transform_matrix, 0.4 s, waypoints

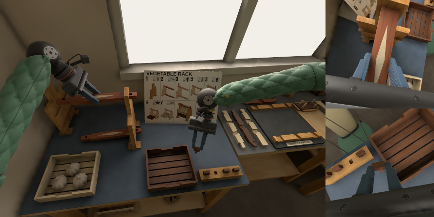R 626 59 124, -51 25 -82, 44 90 0, 25. L 834 448 292, -3 -50 -87, -100 7 0, 37. Camera 327 294 711, 67 -17 -72, -22 -98 2
right matrix: -0.737 0.444 -0.509 0.626 0.367 0.896 0.249 0.059 0.567 -0.003 -0.824 0.124; gripper: 0.025
left matrix: -0.060 -0.998 -0.033 0.834 -0.865 0.069 -0.496 0.448 0.497 -0.001 -0.868 0.292; gripper: 0.037

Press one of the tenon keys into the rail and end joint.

right matrix: -0.584 0.760 -0.286 0.703 0.623 0.645 0.442 0.134 0.521 0.079 -0.850 0.129; gripper: 0.000
left matrix: -0.058 -0.998 -0.030 0.834 -0.865 0.065 -0.497 0.448 0.498 -0.003 -0.867 0.293; gripper: 0.000
